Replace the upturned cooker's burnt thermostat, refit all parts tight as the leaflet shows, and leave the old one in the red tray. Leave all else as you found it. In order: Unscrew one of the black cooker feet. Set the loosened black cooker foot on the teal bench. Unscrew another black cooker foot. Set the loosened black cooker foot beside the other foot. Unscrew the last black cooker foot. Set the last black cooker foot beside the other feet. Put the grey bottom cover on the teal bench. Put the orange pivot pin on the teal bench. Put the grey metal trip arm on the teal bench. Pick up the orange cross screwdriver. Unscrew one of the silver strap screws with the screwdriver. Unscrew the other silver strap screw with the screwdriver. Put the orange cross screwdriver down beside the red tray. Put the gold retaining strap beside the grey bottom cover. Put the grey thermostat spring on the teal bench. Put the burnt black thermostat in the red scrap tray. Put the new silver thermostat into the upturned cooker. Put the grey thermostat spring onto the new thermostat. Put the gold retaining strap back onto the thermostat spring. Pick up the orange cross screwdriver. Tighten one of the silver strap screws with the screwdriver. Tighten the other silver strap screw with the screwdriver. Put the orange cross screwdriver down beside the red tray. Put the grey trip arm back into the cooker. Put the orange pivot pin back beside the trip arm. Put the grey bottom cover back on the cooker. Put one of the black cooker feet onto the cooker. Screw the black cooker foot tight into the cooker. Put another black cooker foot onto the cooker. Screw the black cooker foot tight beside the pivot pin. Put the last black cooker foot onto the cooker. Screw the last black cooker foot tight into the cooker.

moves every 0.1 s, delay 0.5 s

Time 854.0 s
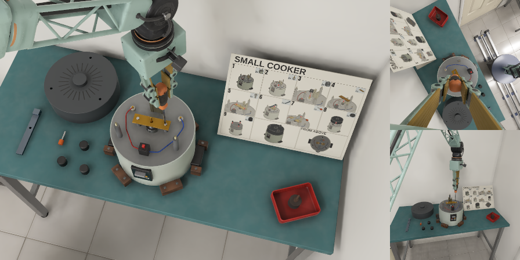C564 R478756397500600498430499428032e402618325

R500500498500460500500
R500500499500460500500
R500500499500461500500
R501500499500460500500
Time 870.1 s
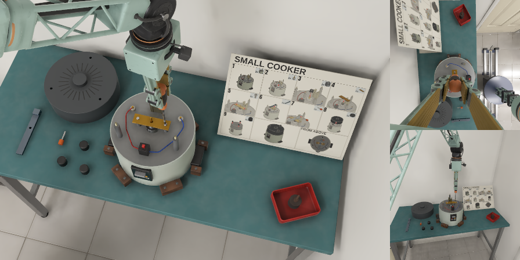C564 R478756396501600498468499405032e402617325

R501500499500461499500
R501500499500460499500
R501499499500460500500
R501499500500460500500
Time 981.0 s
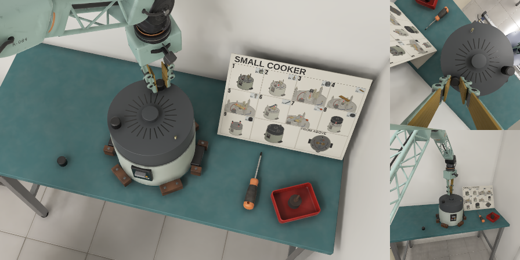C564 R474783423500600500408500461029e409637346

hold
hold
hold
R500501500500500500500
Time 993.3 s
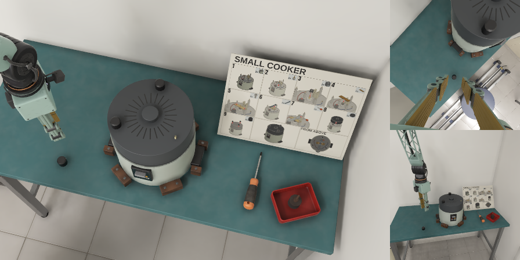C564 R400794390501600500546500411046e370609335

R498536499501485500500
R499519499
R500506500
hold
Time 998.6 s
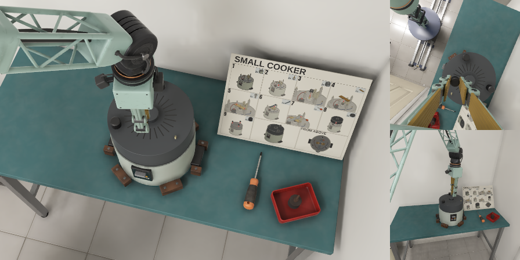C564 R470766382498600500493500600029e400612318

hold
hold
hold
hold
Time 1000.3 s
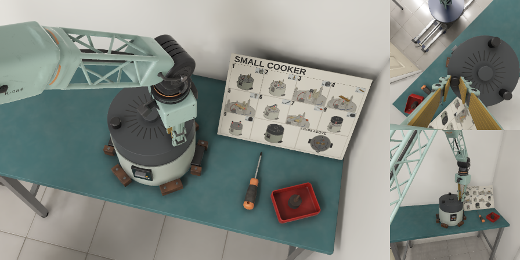C564 R487783382501600500459500591029e415625323

R500501500500541500500
R500501500500541500500
R500501500501541500500
R500501500501541500500
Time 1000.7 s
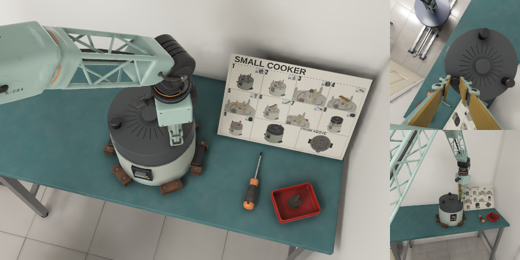C564 R487783382500600500490500599029e415625323

R500501500500541500500
R500501500500541500500
R500501500500541499500
R500501500500541499500
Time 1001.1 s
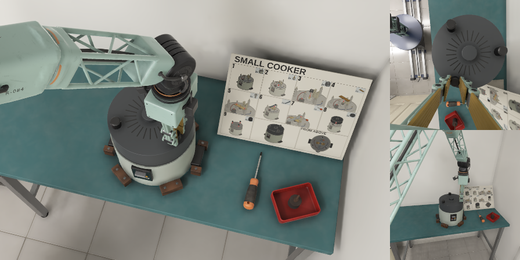C564 R487783382500600500549500587029e415625324

R500501500500540500500
R500501499501540500500
R500501499501541499500
R500501500500541499500
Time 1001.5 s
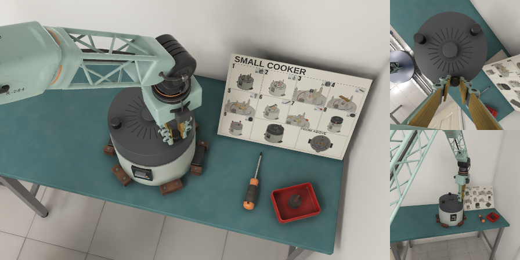C564 R487783382500600500590500543029e415625323

R500501500499541500500
R500501500500541500500
R500501500500540500500
R500501500500540500500
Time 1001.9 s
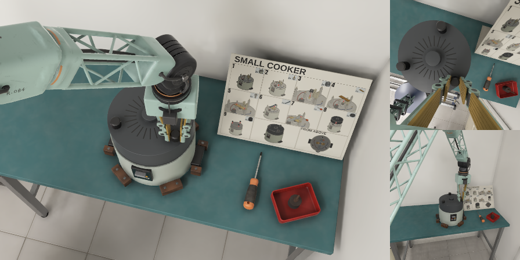C564 R487783382500600500599500484029e415625323

R500501500500541500500
R500501500500541500500
R500501500500540500500
R500501500500540500500
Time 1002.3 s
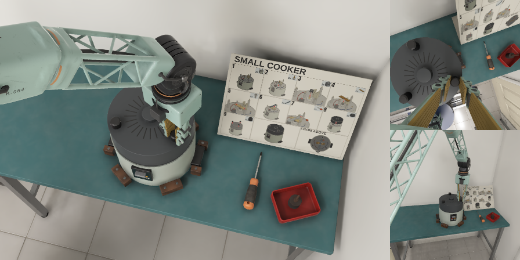C564 R487783382500600500572500430029e415625323

R500501500500541500500
R500501500500541500500
R500501500500541500500
R499501500500540500500
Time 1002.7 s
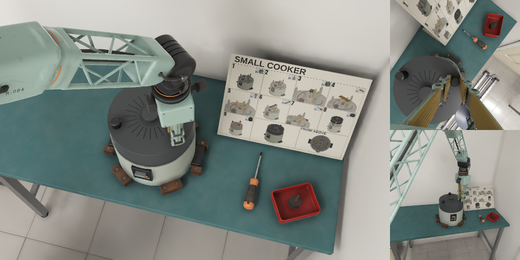C564 R487783382500600500519500402029e415625323

R500501500501540500500
R500501500500541500500
R500501500500541500500
R499501500500540499500
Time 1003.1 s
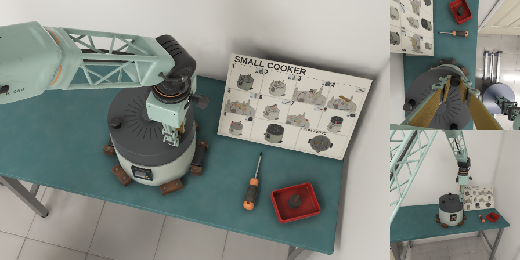C564 R487783382500600500459500409029e415625323

R500501500501540499500
R500501500500541500500
R500501500500541500500
R500501500500541499500
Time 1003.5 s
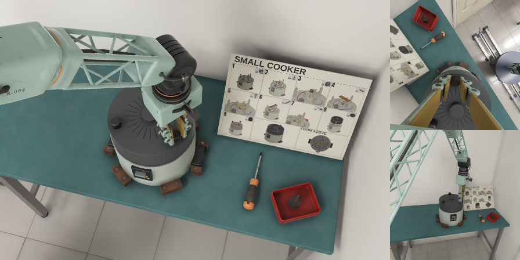C564 R487783382500600499414500449029e415625324

R500501500500540499500
R500501500500535500510
R500501500500520500500
R500501500500507499500
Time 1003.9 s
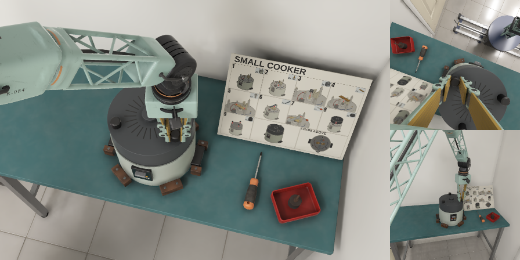C564 R487783382500600500400500507029e415625323

hold
hold
R500499500500499500500
R500499500500494500500
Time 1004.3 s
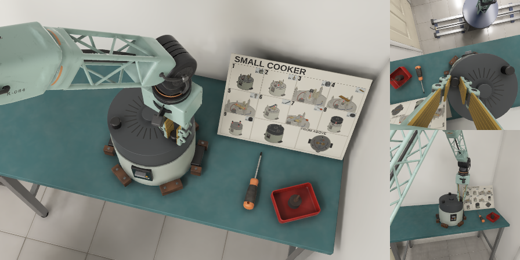C564 R487783382500600500418500557029e415625323

R500499500500479500500
R500500500500465500500
R500500500500459500500
R500500500500459500500
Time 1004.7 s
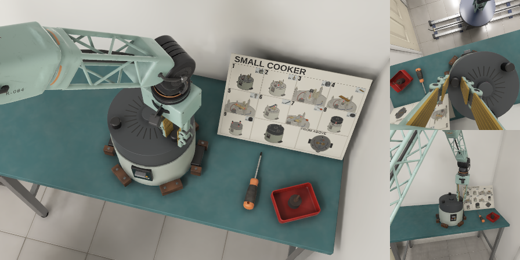C564 R487783381500600500420501559039e415625323

R500500500500459500500
R501500501500459500500
R501500501500459500500
R500500500500459500500
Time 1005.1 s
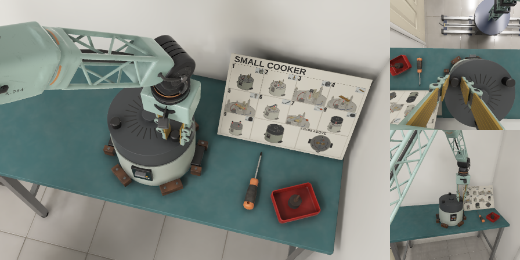C564 R487783381500600500404501527039e415625323

R499500499499458500500
R500500500499459500500
R500500501500459500500
R500500500500459500500
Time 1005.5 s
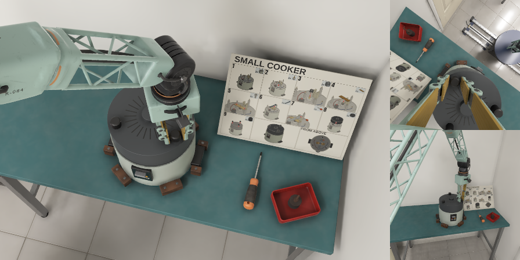C564 R487783382501600500406501467039e415625323

R500500499500459500500
R500500500500459500500
R500500500500459500500
R500500500499459500500
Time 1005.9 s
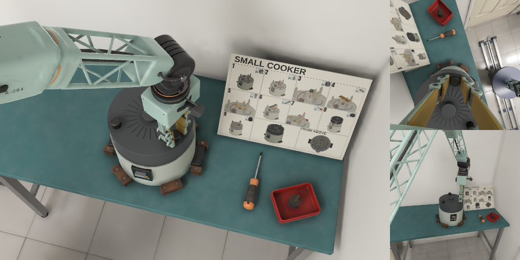C564 R487783382501600500443500418039e415625323

R500500500499459500500
R500500500500459500500
R500500500500459500500
R500500500500459500500
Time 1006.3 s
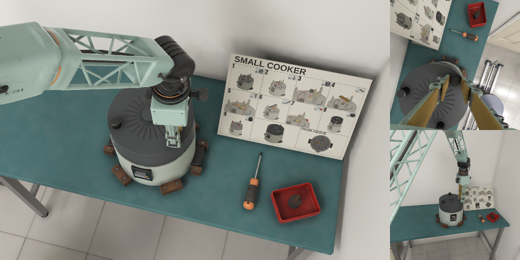C564 R487783382501600500501500400039e415625323

R500500501500459500500
R500500500500459500500
R500500500499459500500
R500500500499459500500
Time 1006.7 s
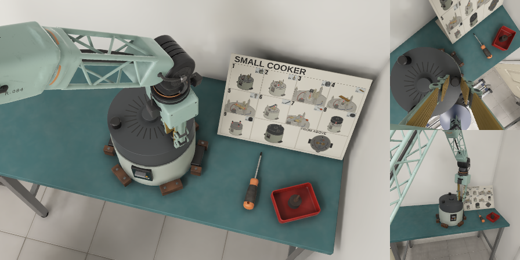C564 R487783381501600500559500419039e415625323

R500500500500459500500
R500500500500459500500
R500500500500459500500
R500500500500458500500
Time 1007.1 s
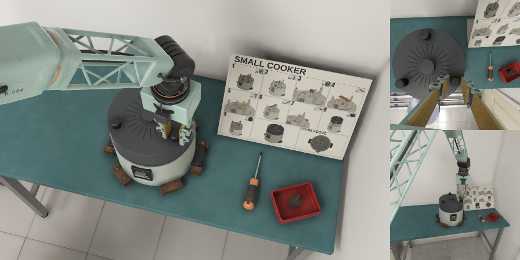C564 R487783382501600500595500468039e415625323

R501500499500459500500
R500500500500468500500
R500500500500484500500
hold
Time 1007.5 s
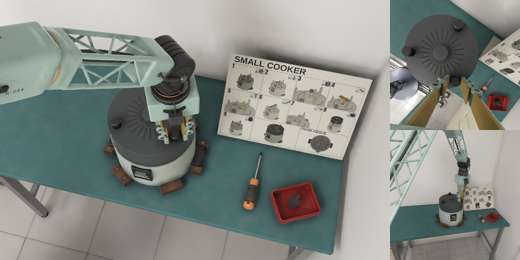C564 R487783382501600500596500529039e415625323

hold
R500500500500501500461
hold
hold
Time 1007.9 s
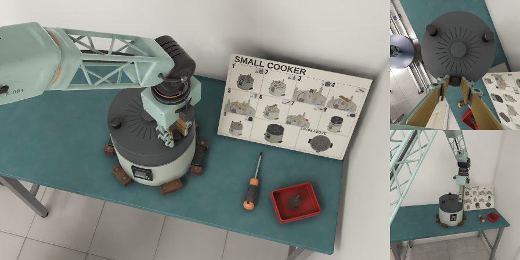C564 R487783382500600500569500573039e415625323

hold
hold
hold
hold
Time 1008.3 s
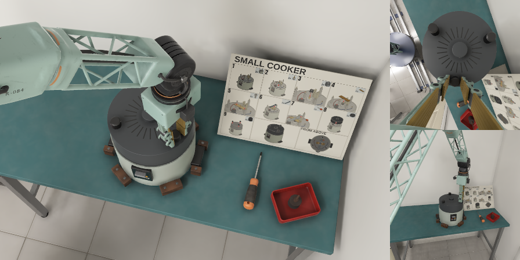C564 R487783382500600500568500573033e415625323

hold
R500500500500517500500
R500500500500534500500
R500500500500541500500
R500500500500541500500
R500500500500542500500
R500500500500542500500
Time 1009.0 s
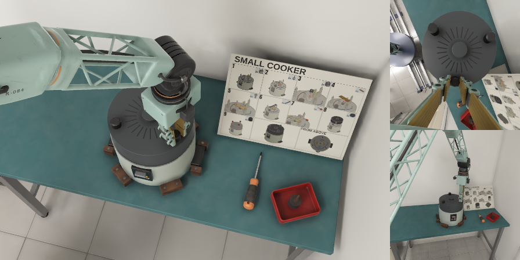C564 R487783382501600500568500573029e415625323

R500500500500541500500
R500500500500541500500
R500499500500541500500
R500499500500541500500
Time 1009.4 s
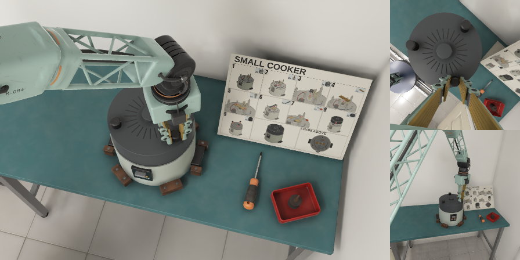C564 R487783382501600500597500526029e415625323

R500499500501541500500
R500499500501541500500
R500499500500541500500
R500499500500541500500
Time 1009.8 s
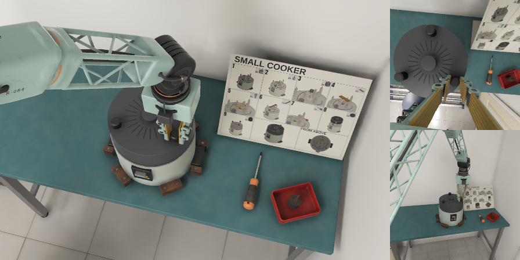C564 R487783382500600500594499465029e415625324

R500499500500542500500
R500499500500542500500
R500499500500541500500
R500499500500541500500
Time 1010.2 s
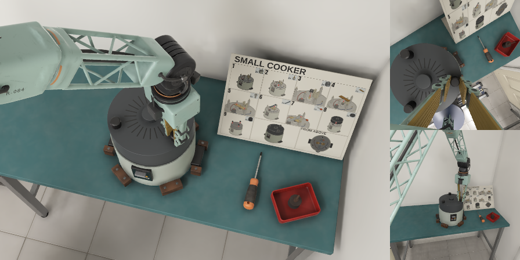C564 R487783382500600500556500417029e415625323

R500499500500541500500
R500499500500541499500
R500499500500541499500
R500499500501541500500
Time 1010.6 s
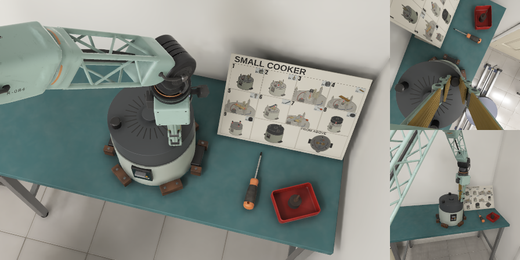C564 R487783382500600499497499400029e415625324

R500499500501541500500
R500499500501541499500
R500499500500541499500
R500499500500541499500
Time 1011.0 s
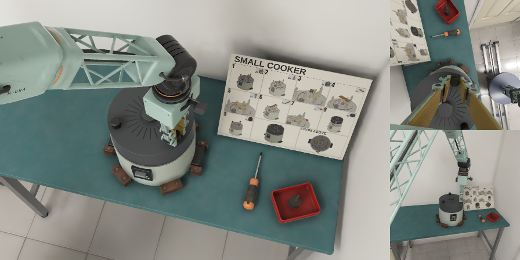C564 R487783382500600499440499420029e415625324

R500499500500541499500
R500499500500541499500
R500499500500541499500
R500499500500535499510
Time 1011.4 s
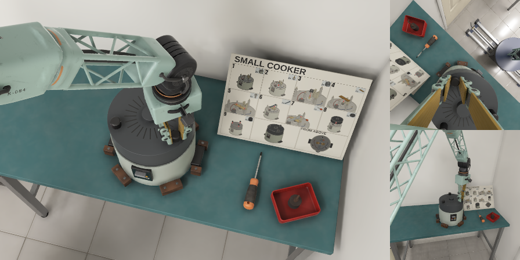C564 R487783382500600500405500469029e415625323

R500499500500519499500
R500499500500506499500
hold
R500500500500493500500
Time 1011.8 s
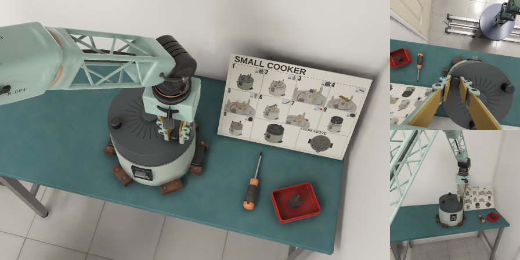C564 R487783382500600500405500530029e415625324

R500500500500477500500
R500500500500464500500
R500500500500459500500
R500500500500458500500
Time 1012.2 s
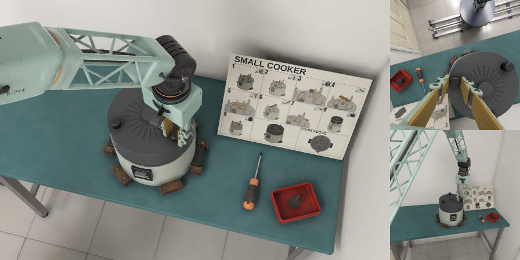C564 R487783382500600500420500560039e415625323

R500500500500458500500
R500500500500459500500
R500500500500459500500
R500500500500459500500
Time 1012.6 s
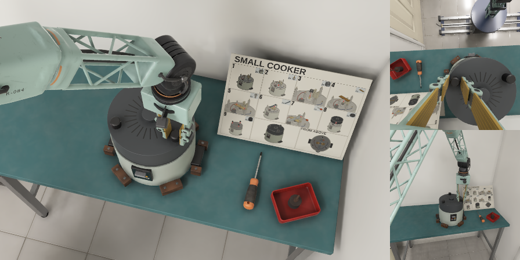C564 R487783382500600500406500534039e415625323

R500500500499459500500
R500500500499459500500
R500500500500459500500
R500500499500459500500
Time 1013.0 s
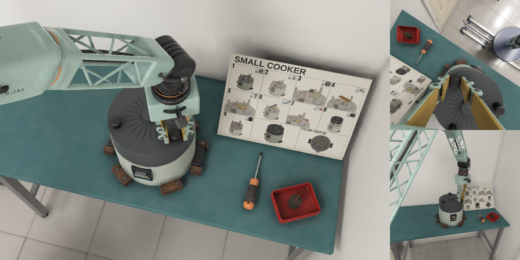C564 R487783382500600500404500472039e415625323

R500500500500459500500
R500500501500459500500
R500500500500459500500
R500500500500459500500
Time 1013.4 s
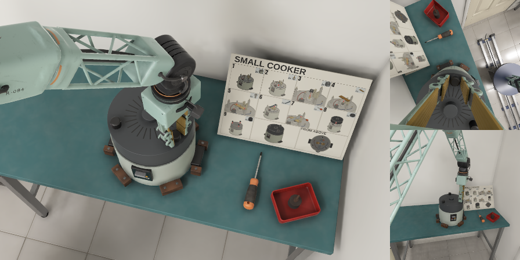C564 R487783382500600500438500422039e415625324

R500500500500459500500
R500500500499459500500
R500500500499459500500
R500500500500459500500
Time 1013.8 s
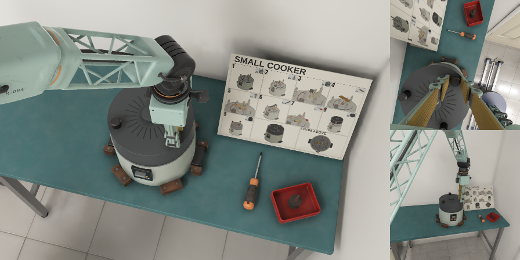C564 R487783382500600500495500400039e415625323

R500500499500459500500
R500500500500458500500
R500500501500458500500
R500500500500459500500
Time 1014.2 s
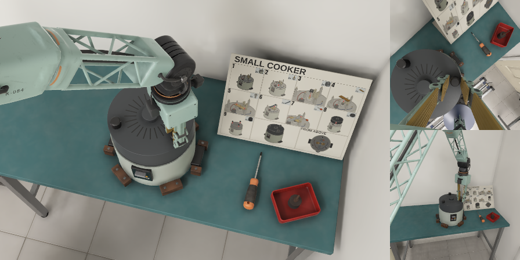C564 R487783382500600500553500415039e415625323

R500499500500459500500
R500500500500459500500
R500500500499459500500
R500500500499459500500
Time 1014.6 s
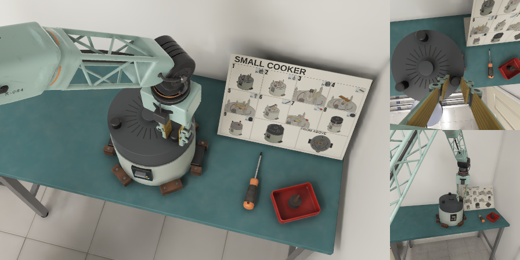C564 R487783382500600500593500462039e415625323

R500500500500459500500
R500500499500470500500
R500500500500486500500
hold
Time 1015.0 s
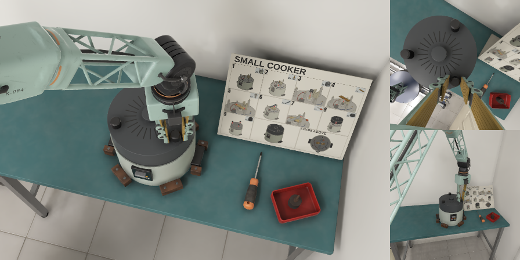C564 R487783382500600500597500523039e415625323

R500500500500501500461
hold
hold
hold
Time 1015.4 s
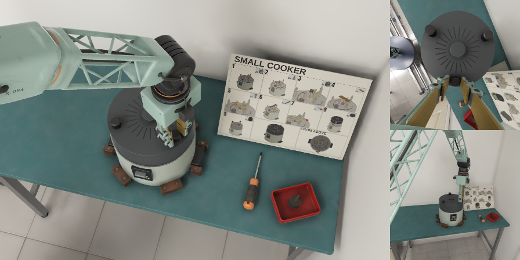C564 R487783381500600500570500571039e415625323

hold
R500500500500511500500
R500500500500527500500
R500500500500538500500
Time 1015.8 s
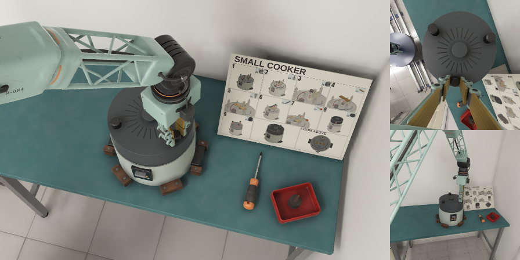C564 R487783382500600500568500573029e415625324

R500500500500541500500
R500500499500541500500
R500500499501541500500
R500500499500541500500
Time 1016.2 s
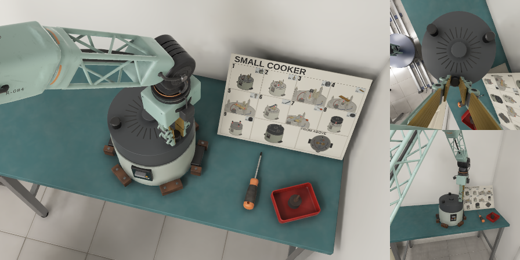C564 R487783382500600500573500569028e415625324

R500500500500542500500
R500500500500541499500
R500500500500541499500
R500500500500541500500
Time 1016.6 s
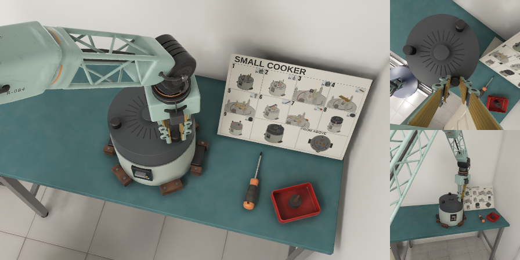C564 R487783382500600499599500517028e415625324

R500500500500541500500
R499500500500541500500
R499500500500541500500
R499500500500541500500
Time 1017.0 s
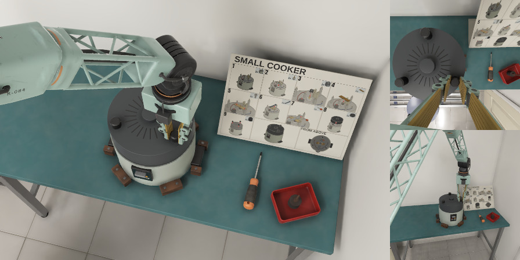C564 R487783382500600500590500456028e415625323

R500500500500541500500
R499500500500542500500
R499500500500542500500
R499500500500541500500
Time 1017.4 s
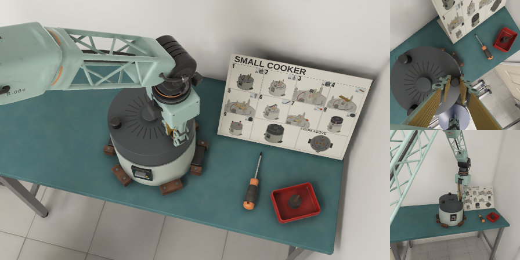C564 R487783382500600500548500412028e415625323

R499500500500541500500
R499500500500541500500
R499500500500541500500
R500500500500541500500
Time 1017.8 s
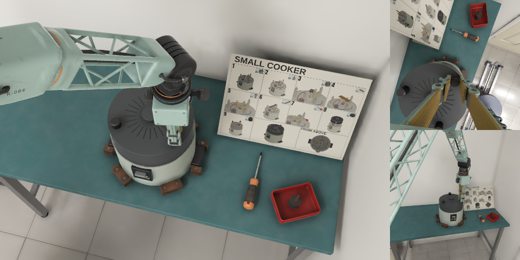C564 R487783382500600500488500401028e415625323

R500499500500541500500
R500499501500541500500
R499499501500542500500
R500499501500541500500
